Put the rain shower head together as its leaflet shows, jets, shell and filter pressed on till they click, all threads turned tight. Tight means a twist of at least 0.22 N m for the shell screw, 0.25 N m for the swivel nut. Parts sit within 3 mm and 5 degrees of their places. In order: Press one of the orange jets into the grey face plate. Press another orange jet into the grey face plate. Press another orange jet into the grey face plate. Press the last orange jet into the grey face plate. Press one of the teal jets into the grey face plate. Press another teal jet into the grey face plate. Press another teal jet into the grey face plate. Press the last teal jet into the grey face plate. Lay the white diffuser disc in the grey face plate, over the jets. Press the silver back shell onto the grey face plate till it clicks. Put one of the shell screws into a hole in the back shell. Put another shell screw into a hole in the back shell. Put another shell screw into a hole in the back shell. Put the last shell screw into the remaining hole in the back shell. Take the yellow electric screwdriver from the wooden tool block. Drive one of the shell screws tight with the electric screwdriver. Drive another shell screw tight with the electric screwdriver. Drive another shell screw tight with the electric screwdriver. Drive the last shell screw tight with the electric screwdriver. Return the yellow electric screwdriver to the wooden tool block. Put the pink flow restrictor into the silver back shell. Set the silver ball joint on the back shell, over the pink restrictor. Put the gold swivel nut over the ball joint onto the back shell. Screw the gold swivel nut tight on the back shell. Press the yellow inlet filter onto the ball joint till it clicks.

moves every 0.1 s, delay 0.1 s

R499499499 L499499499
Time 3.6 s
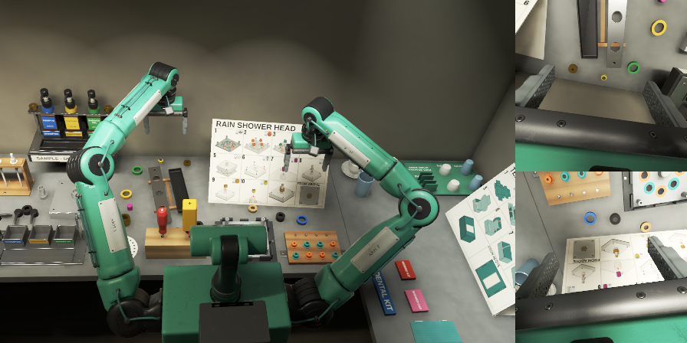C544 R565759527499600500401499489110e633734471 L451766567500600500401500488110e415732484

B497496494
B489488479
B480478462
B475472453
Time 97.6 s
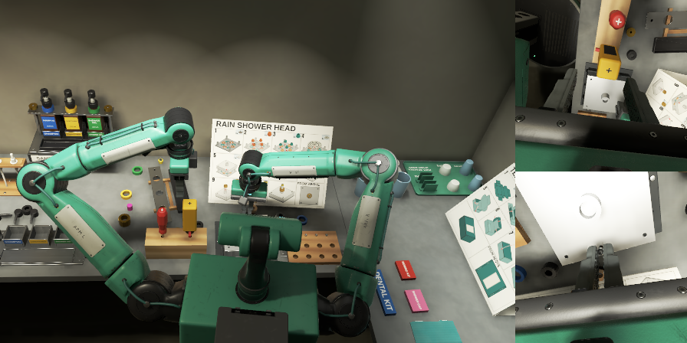C544 R518807521501600500400501505007e602728500 L473751490501600500491500600058e390731468

R474511501e473508507
R488508500
hold
hold
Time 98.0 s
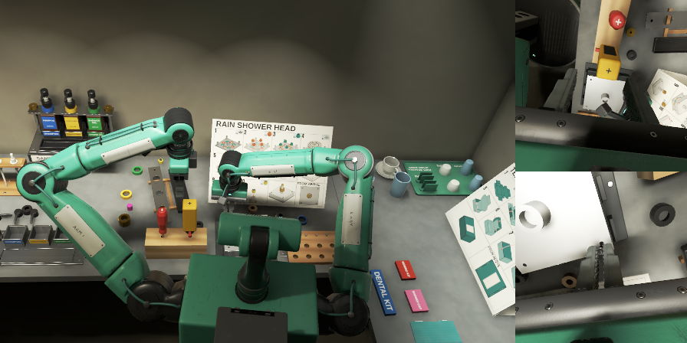C544 R508811522500600500400500505007e595729502 L473751490501600500491500600058e390731468

hold
R501503499
R501506499
R501506500
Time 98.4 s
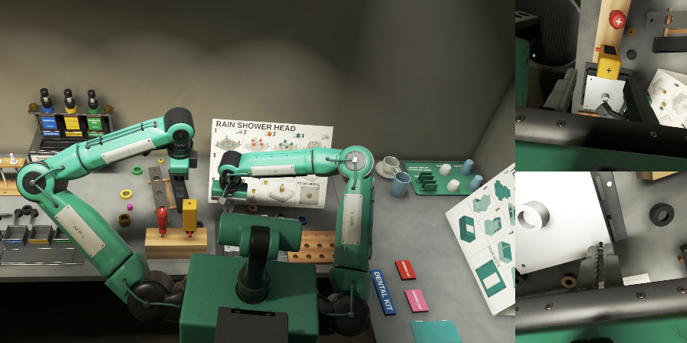C544 R508812522500600500400500505007e595730502 L473751490501600500491500600058e390731468

R501505500
R501503500
R501502499
hold
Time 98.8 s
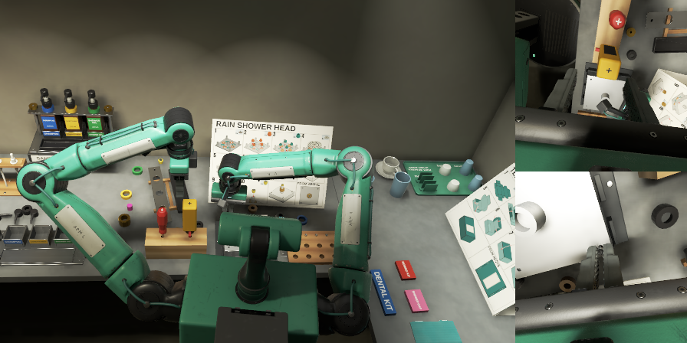C544 R508814522500600500400500505007e594731503 L473751490501600500491500600058e390731468

hold
hold
R501500499
R501502499500500500510
R501502498500500500509
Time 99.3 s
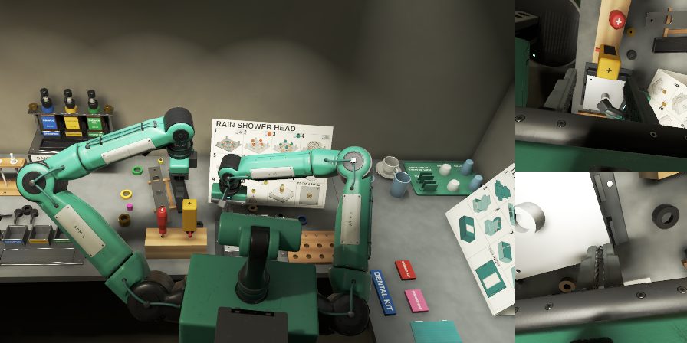C544 R508814522500600500400500505016e594731503 L473751490501600500491500600058e390731468

R501500499
hold
R502496499
R507483499
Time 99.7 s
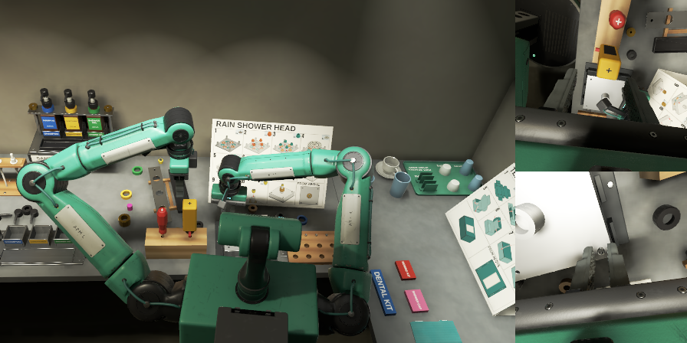C544 R508814522500600500400500505016e595731503 L473751490501600500491500600058e390731468

R515469498
R530468497e530486488
R544475497500500500505e542488486 Le501497499
R551483497e548494486 L502499499500500501500
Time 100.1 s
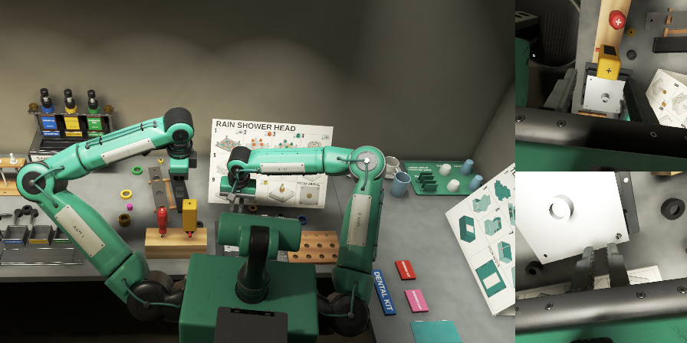C544 R519803521500600501400500505020e607726497 L473751490501600500491500600058e390730467

R554489497e550499486
R555495497e550503484
R555498497e549505482
R554501496e549509481
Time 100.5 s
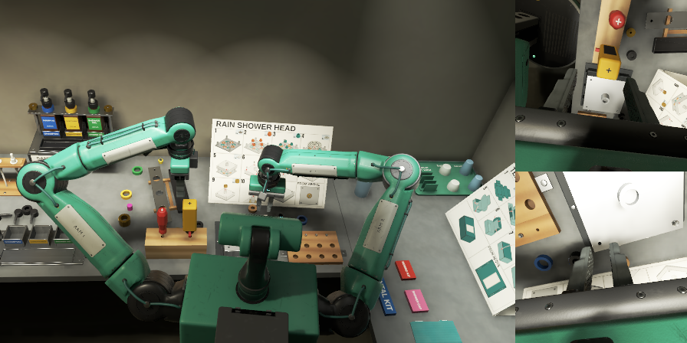C544 R542800519500600500400500505021e629726489 L473751490500600500491500600058e391730467

R554504497e547512481
R554510497e546515480
R550516497e542518481
R544527497e535522485
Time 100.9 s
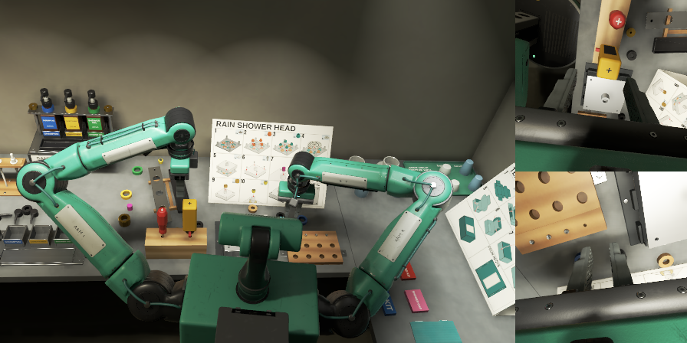C544 R565804517499600500400499505021e648732479 L473751490500600500491500600058e390730467

R536535498e527523490
R522536499e516520498
R510531499e506515504
R503517498e500508505
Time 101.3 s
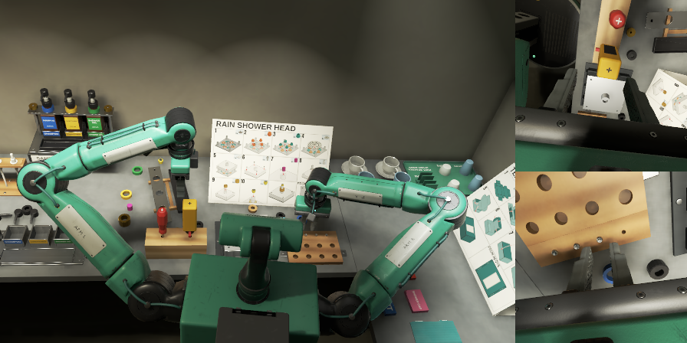C544 R576819516500600500400500505021e656741477 L473751490500600500491500600058e391730467

R500505498e500502502
hold
hold
R500499500
hold
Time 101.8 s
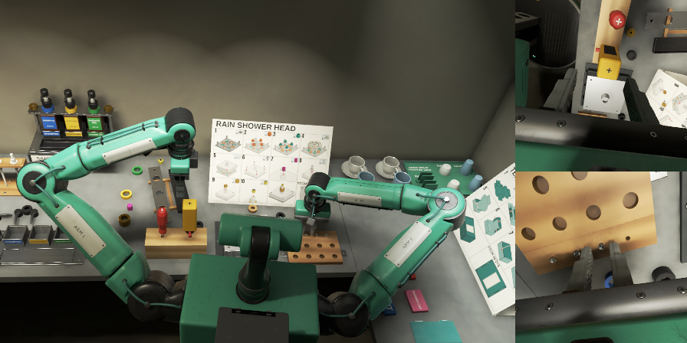C544 R576821516500600500400500505021e656741477 L473751490500600500491500600058e391730467

hold
R499499500
hold
hold
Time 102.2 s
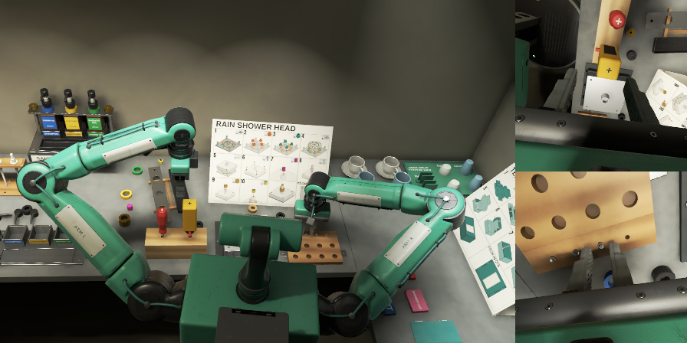C544 R575821516500600500400500505021e656741478 L473751490500600500491500600058e391730467

hold
R501507499
R501514499
R500512499
R500504499
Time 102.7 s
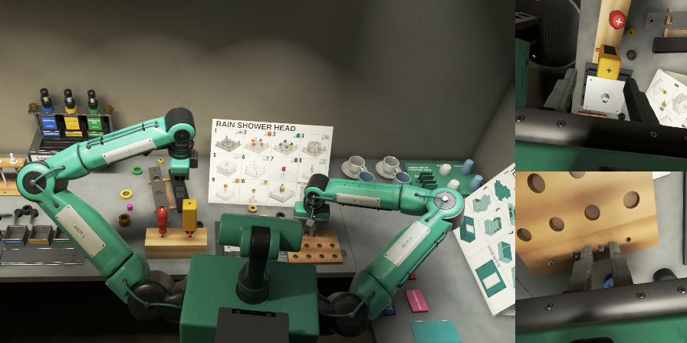C544 R576825516500600500400500505021e656743479 L473751490500600500491500600058e391730467

hold
hold
R500500499500500500479
hold
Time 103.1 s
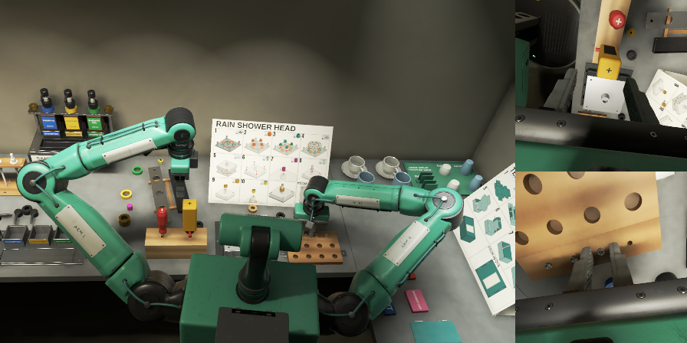C544 R576825516500600500400500505021e656743479 L473751490500600500491500600058e391730467

hold
R500499499
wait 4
R500499498
hold
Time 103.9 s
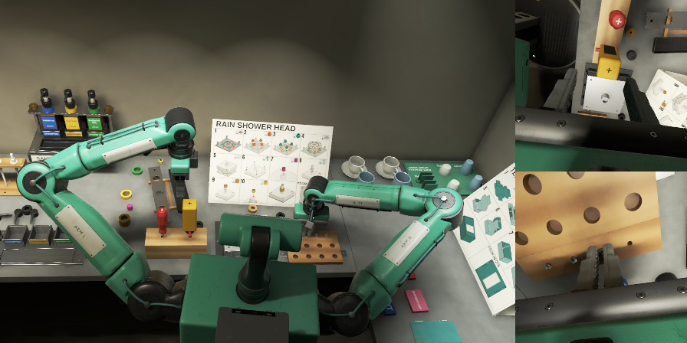C544 R575825516500600500400500505008e656743479 L473751490500600500491500600058e391730467

hold
hold
R500482499
R498466498e500485491
R485464492
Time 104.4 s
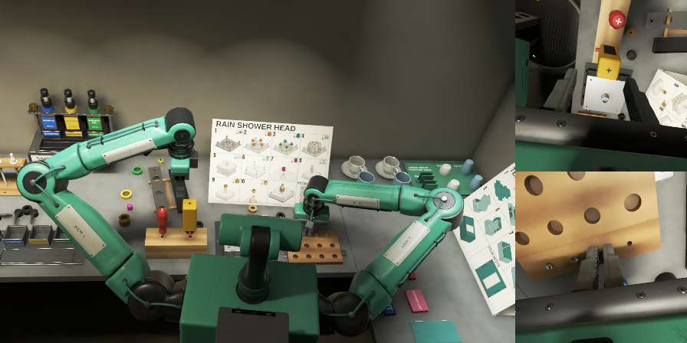C544 R575820516500600500400500505008e656740477 L473751490500600500491500600058e391730467

R470471485
R459481481
R454488480e463480517
R452492479e459480518
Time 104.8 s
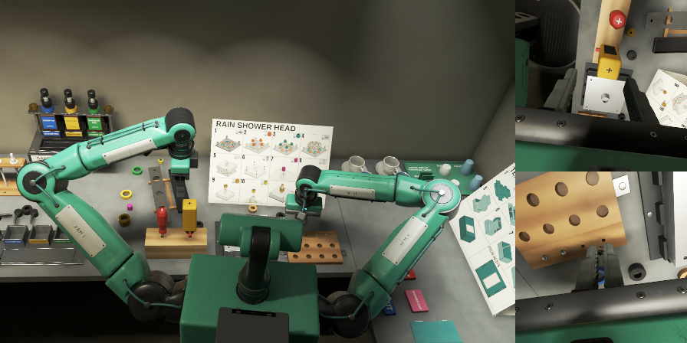C544 R562810511501600500400501505008e644732482 L473751490500600500491500600058e391730467

R452493478e457483517 L500499498
R452495478e456486516
R453496479e455487514
R453497479e453488513
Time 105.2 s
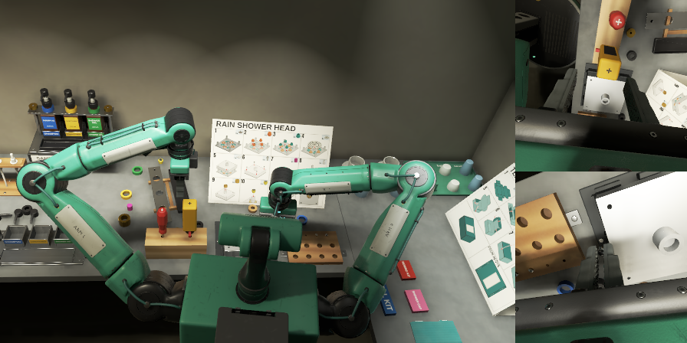C544 R541807503501600500400501505008e625724489 L473751490500600500491500600058e391730467

R453498478e452490511
R453500478e451493509
R455502479e452495507
R464507484
